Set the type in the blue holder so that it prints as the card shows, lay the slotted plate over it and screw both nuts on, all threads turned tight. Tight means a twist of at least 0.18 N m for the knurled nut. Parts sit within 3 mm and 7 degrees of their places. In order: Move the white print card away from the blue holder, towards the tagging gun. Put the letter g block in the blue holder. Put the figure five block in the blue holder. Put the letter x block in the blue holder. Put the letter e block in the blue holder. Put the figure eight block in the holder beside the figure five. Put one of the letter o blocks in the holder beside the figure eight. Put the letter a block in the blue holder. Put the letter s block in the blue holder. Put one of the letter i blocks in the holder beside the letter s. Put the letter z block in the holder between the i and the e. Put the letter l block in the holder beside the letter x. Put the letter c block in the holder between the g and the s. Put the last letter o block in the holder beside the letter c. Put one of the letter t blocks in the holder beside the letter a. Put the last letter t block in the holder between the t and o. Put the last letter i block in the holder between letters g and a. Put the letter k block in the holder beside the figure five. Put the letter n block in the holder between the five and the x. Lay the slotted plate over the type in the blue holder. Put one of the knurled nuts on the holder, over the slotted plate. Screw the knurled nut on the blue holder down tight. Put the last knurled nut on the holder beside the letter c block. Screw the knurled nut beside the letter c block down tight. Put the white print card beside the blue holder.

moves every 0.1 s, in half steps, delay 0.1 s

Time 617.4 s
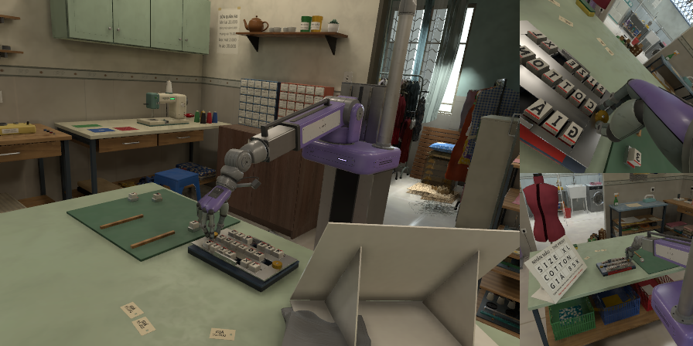C516 R475617496500600501442500419020t515530623i524566623m507566624r491532579l482532570e505561539

Rt504532484i498480494m499480491l501499496
R500502503497506500500t505534482i497479493m499480491r500499496l502499496
R500502503499532499500i497480494m499482492r500499496l502499496
R501502501501560499500r500499496l501500496
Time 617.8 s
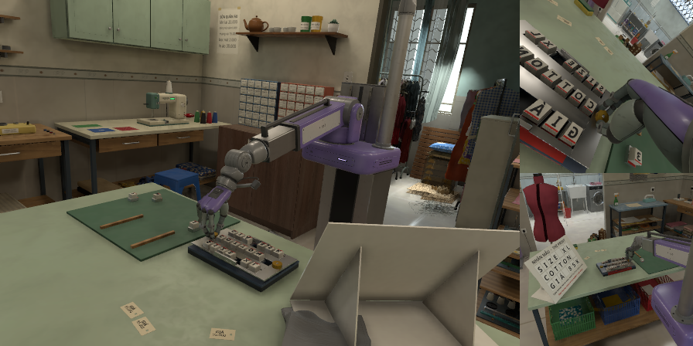C516 R475618496500600500438500421016t515532621i525563623m507563623r492531575l483531566e505562539

R501504501500574500500r500499496l501499496
R500504503500578500500i496482494m497480491r500499496l501499496
R500502503500580500500t512534482r500499496l501500496
R499502504501576501500t515533483m497479490r500499496
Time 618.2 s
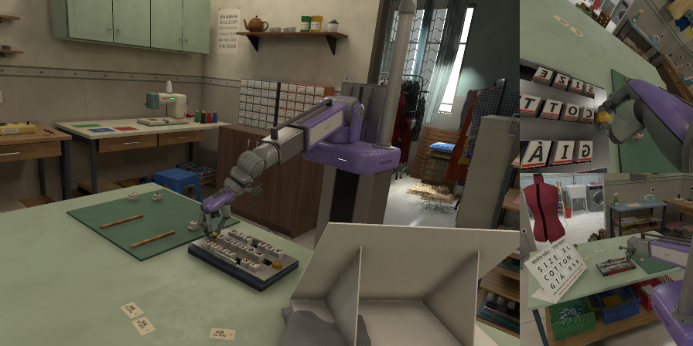C516 R476618495500600499408500461014t506533620i525560622m507565623r492529570l484530561e513562531

R500502506501550501500t519533482i496486495m498478489r500499496
R500502503t520532483i495484495m498480491r500500496l500500498
R500502503501506499500
Rt520533482i494482493m502484492r500500497
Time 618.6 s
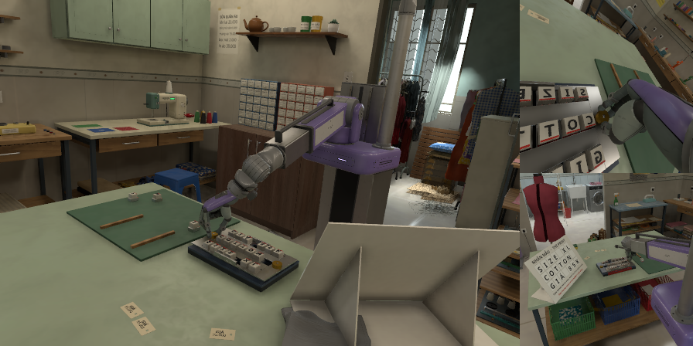C516 R476618496499600500401499488012t508534620i526561623m501560622r492529566l484531557e516562524

Rt516530484i495483494m505487494r500500496l500500499
R497500503500498500500t508516494i497491498m503493497r500500499
R497502503500494500500t498500500i501499500m498498500r500500501l500500501
R497502503500486500500i500499500m498499500
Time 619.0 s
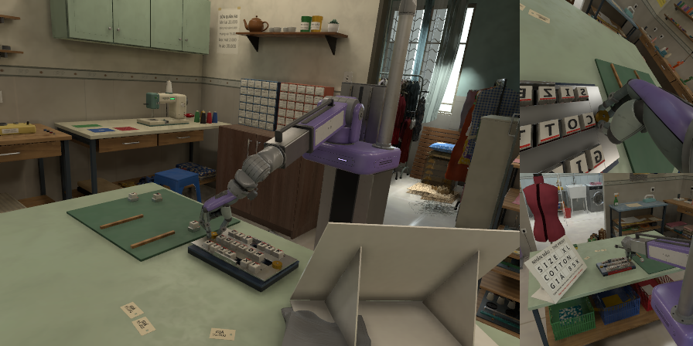C516 R476618496499600500401499487014t512533621i525562623m502561622r492528565l483531556e516562523

R499502504501478499500t498500499i500501500m499500499
R499500504500474500500t499500499m499501499
R499498504500474500500i500501500m499501499r500500501l500500501
R499496504500464500500t500496500i499506500m500506500r500500503l500500502
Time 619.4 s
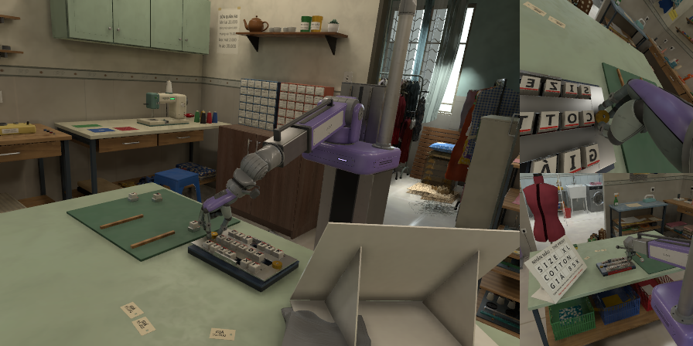C516 R476618496500600500404500471017t511531621i526564623m500562622r492528566l483531557e515562527

R499496504499446499500t502493501i499511500m501509501r500500504l500501508
R500496503499430499500t504493501i498507500m503508501r499502508
R499496501499424499500t503497501i499502500m505504501
R499498501497438500500i499498500m504500501r499502505l499500502
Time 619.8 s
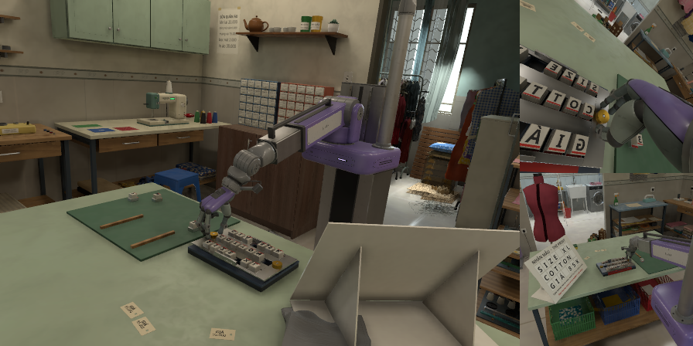C516 R476618496500600501423501436032t514524622i524572623m502571623r492529573l483531564e511561534

R497500503497462500500t501501500m503499500r500501503l499500502
R500502503497482500500l499501506
Rt500501500m501500500r500501502
Rm501500500l500501504
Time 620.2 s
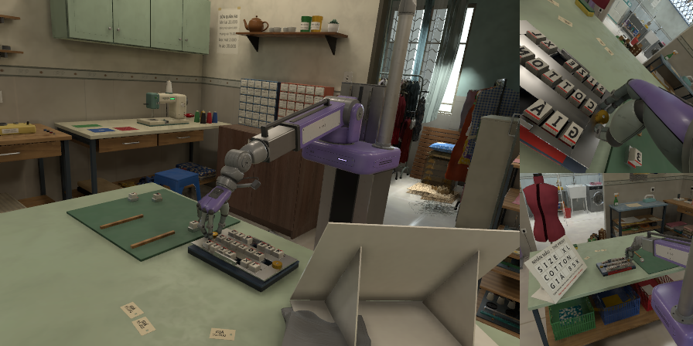C516 R475618496500600500442500419030t515525622i524570623m506570623r491531577l482532568e505562539

R499502501500500500500
Rt500502501i500495500m500497500
Rt500506500i500491499m500493500
Rt500509500i500493499m500490500
Rt500511500i500497500m500495500
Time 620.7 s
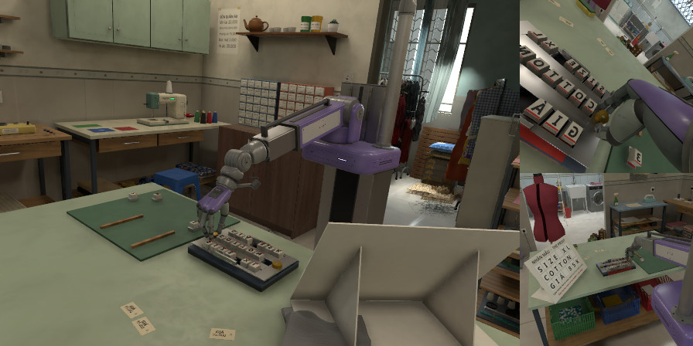C516 R475617496500600500442500419026t515525622i524566623m506567623r491532579l482532570e505561539

Rt500506498i499496499m500497498r500499499
Rt502518492i498489497m499491495r500499496l501500497
Rt504529485i497482495m499483492l502499496
Rt504532484i497481494m499483492r500499496
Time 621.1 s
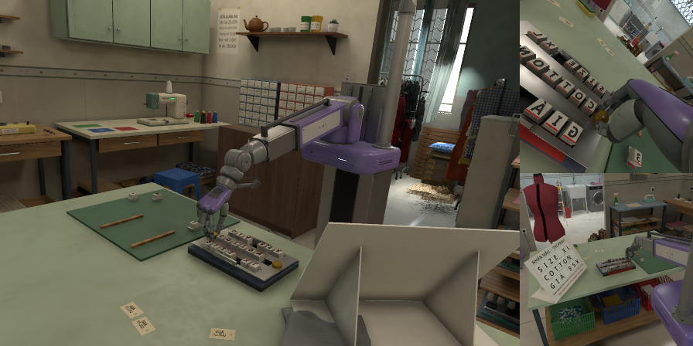C516 R475618496500600500442500419018t515531621i524564623m506564623r491531578l482532570e505562539

R500502503500518500500t505532484i497480494m499482492r500499496l502499496
R500502503501548499500r500499496l501499496
R500502503500570500500r500499496l501499496
R500502503500578500500r500499496l501499496
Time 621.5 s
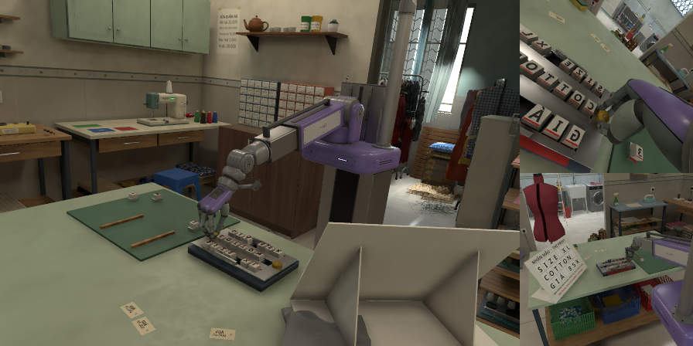C516 R476618496500600500431501428015t513532621i524563623m504562622r491530573l483531564e507562537

R500502503500580500500t510532484m502483492r500499496l501500497
R500502503501580501500t513531484r500499496
R499500501501562501500i496481494r500499496l500501498
R500500503501534501500
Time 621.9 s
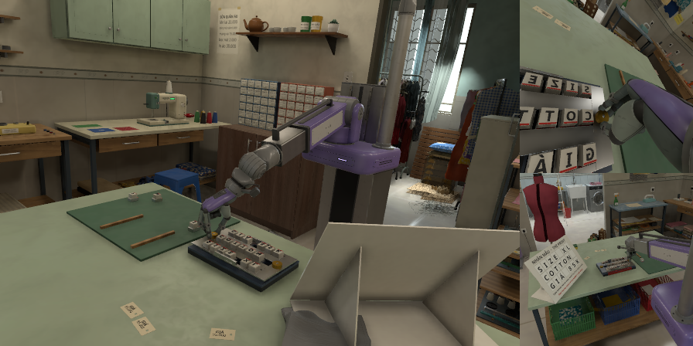C516 R475618496500600500403500475013t507534620i525562623m506562622r492529569l484530560e515562527

Rt518531484r500500496l500501498
Rt519529486i495483494m498485493
Rt520526488i495485495m498487495r500500497
Rt514519493i496488497m499491497r500500498
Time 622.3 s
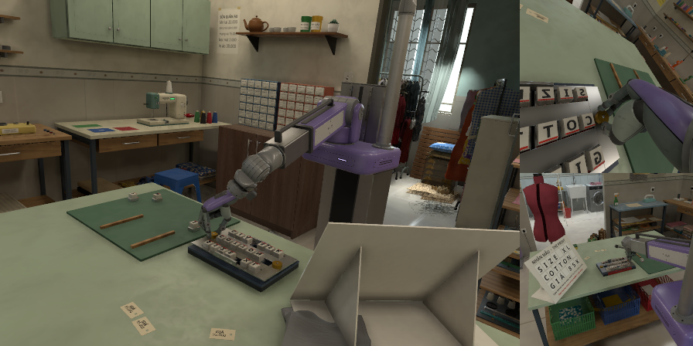C516 R475618496499600500401499488013t506534620i526560622m506562622r492528566l483531557e516562523

R500500503500496500500t504507498i498496499m501497499r500500499
R499502501500490500500t494501499i500499500m502500500r500500501
R500502503499482499500t495500499i499500500m501500500
R500500503499476499500i500501500m501501499
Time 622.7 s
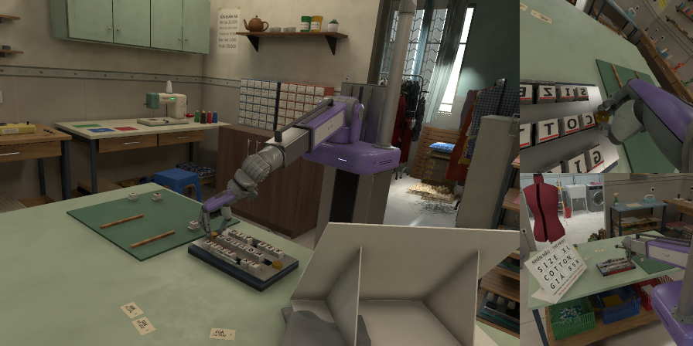C516 R475618496499600500401499485016t509532621i527561623m506563622r492528565l483531556e516562524

R500498503500474500500t497500499
R499496501500470500500t499498500i500502501m501503500
R499496501500454500500t503494500i499507500m501507500r500500503l500500502
R501496501499436499500t506494501i499512500m500510500r500501505l499500508
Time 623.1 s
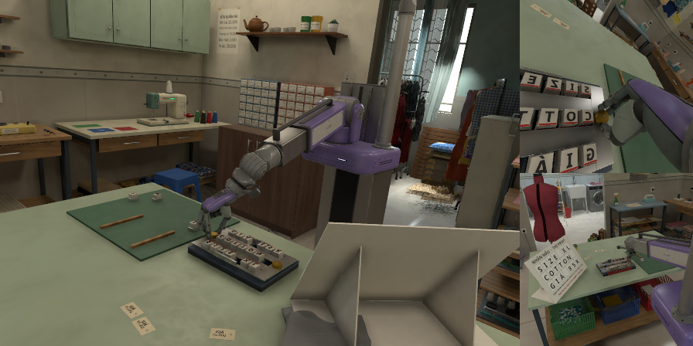C516 R475618496500600500406500466019t505531620i527563623m507565622r492528566l483531557e514562529

R500496503499426499500t507496502i498508500m499507501r500501505l500499508
R500496503497428500500t506498502i498502500m499502501r499502506l499501508
R497500503497450500500i498497499m500498501r499502505
R497502503497474500500t502500500m500497500r499502504l499501504
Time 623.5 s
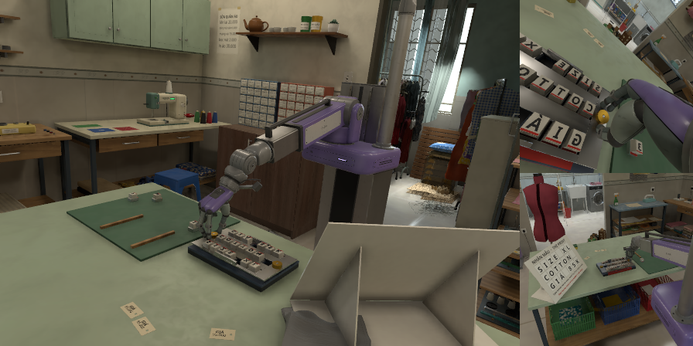C516 R476617496500600501432501426033t513525622i525573624m506574623r492529573l483531564e507561537

R499502501500490500500m500497500r500501503
Rt500501500l500501502
Rl501501503
R500502503i500499500m500498500
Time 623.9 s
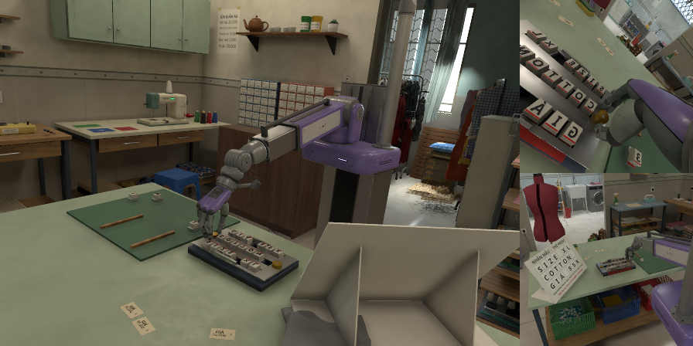C516 R475618496500600501442500419031t515525622i524570623m506570623r491531578l482532569e505561539

Rt500504500i500495500m500495500l500500502
Rt500508500i500492500m500492500
Rt500511500i500493500m500495500
Ri500500499m500497500
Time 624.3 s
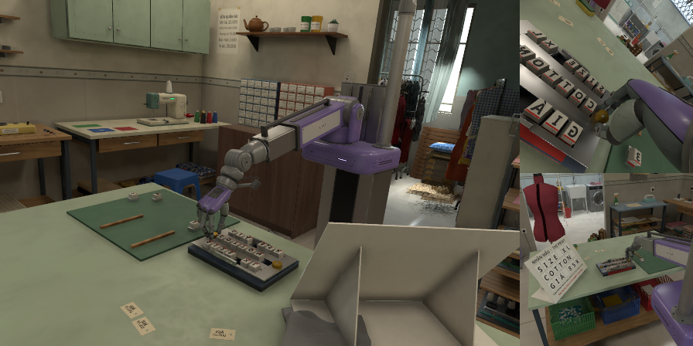C516 R475617496500600500442500419022t515528622i524566623m506565623r491531578l482532570e505561539

Rt501510496i499493498m499493497r500499498l501500499
Rt502523489i498485496m499486494r500499496l501499496
Rt504532482i497479493m499481490l502499496
R500502500499506499500m499483492r500499496l502499496
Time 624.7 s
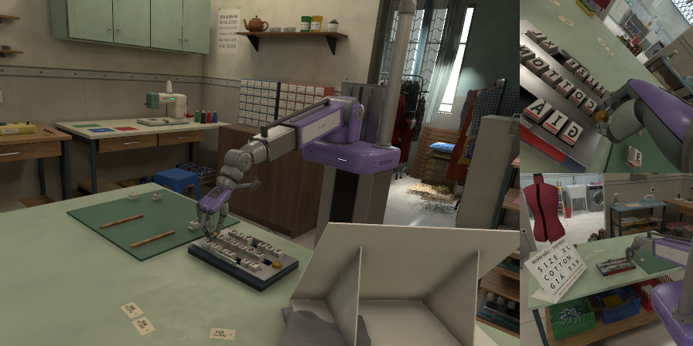C516 R475618496500600500442500419017t515532621i524564623m506563622r491531576l482532568e505561539

R501502501499532499500t505532484i496479494m499482492r500499496l502500496
R500502503500560500500t505532483i496480494r500499496l501499496
R500502503501574501500r500499496l501499496
R500502503501580501500t509532484r500499496l501499496
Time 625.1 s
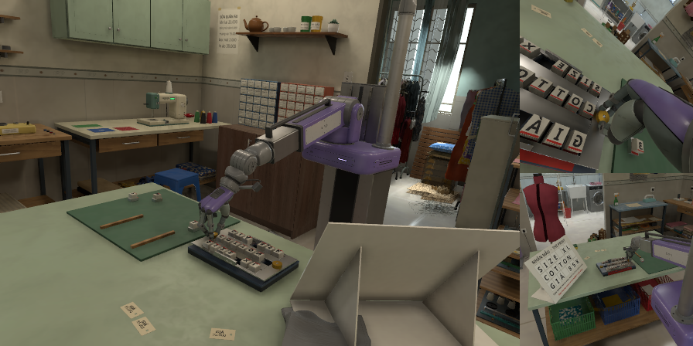C516 R475618496500600500422500437015t510532621i524562623m504562622r492530572l484530563e509562536

R499502504500580500500t512533483i497482494r500499496
R500502506500576500500t516532484i497484495r500499496
R500500503501550501500t517530485m501484493r500499496l500501499
R500500503501522501500t519528487m501486494r500500496l500501499
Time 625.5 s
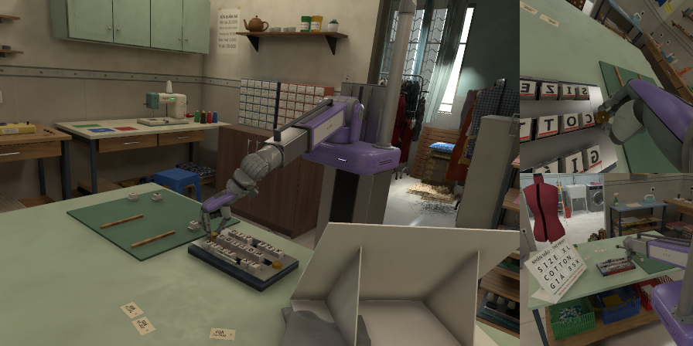C516 R475618496500600499401500484011t505534620i525560622m504561622r492528568l484530559e515562526

Rt520526488i496485495m501487494l500501499
Rt521524489i496486495m501488494r500500497
Rt521522490i495487496m501489495r500500497
R499502504501500499500t508512496i497493498m501494498r500500499
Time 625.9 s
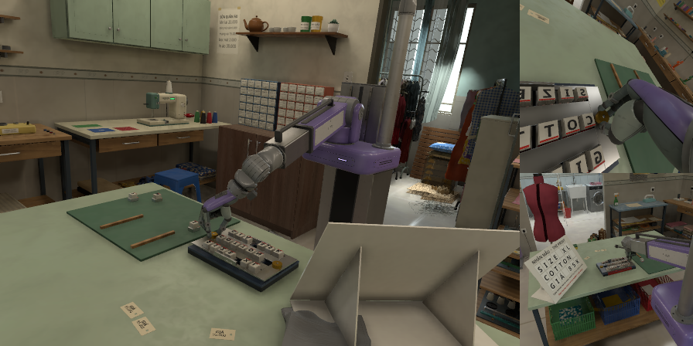C516 R475618496499600500401499488014t512533621i526561622m505562622r492528566l483531557e516562523

R499502504500494500500t492501499i500499500m500499500r500500501
R499502504500486500500t492501499i501499500m499499500
R499502504500480500500t493501499i501500500m499500500
R499500504500476500500t496500499i499500500
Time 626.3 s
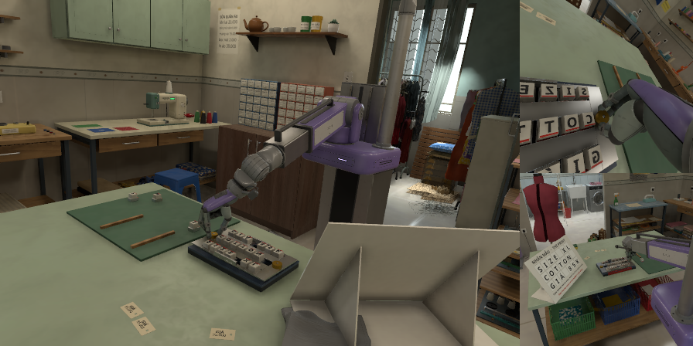C516 R475618496499600500402500480017t508531621i526562623m504563623r492528567l484531557e516562525

R499498504500476500500i499501500m500502500
R500496503499482499500t499497500i499504501m500506500l500500501
R500494503499490499500t504494501i500509500m501511500r500500503l499500502
Rt507493501i499511499m502510500l499500509
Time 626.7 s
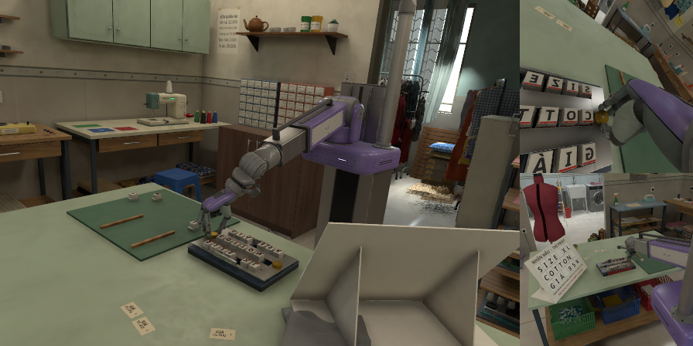C516 R475617496500600500406500466022t506529620i526565623m504567623r492528567l483531557e514562529

Rt507495501i498506499m502505500r499502506l499500506
Rt505498501i498501499m501500500r500501505l500501505
Rm501498500r500501503
R501494501t502500500r500501503l500501502
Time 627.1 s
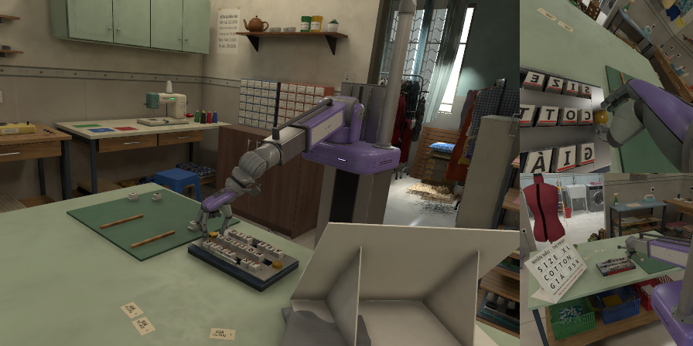C516 R475617496500600500406500465034t513523622i524572623m506573623r492529573l482531564e514561529

R500488503t501500500r499502504l500501506
R500478503
R499470501
R500454500t500495500i500504500m500504500
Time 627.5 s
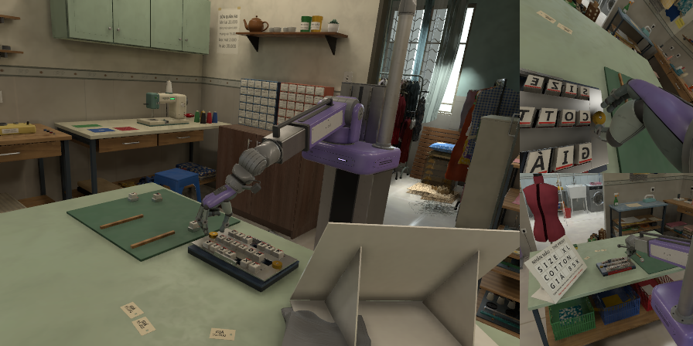C516 R475614496500600500406500465033t515524622i524572623m507572623r491531578l482532569e514559529

R501434501t500492500i500508500m500508500
R506414506t500489500i500510500m500510500
R510392507t500490500i500509500m500509500
R523380511500502500500i500506500
